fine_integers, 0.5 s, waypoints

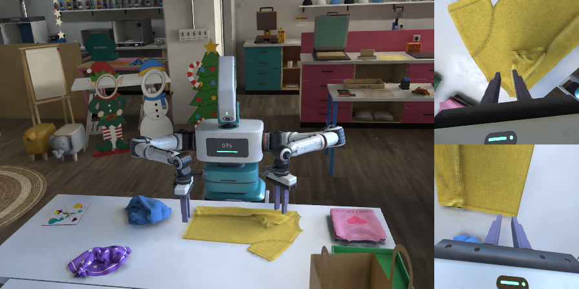R 503 -128 845, 0 -1 -100, 100 0 0, 25. L 412 262 855, -2 0 -100, -67 -74 1, 31. Base. Camera 1930 280 1725, -92 -17 -35, -17 99 -4
50333,-12826,84472,22191,22170,-74,2539,41247,26191,85470,29285,-11231,-261,3108,0,0,0

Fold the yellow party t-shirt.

51333,-12931,83124,22195,22164,-69,2539,54444,23703,84900,24968,-18976,-217,2608,-5,4,2
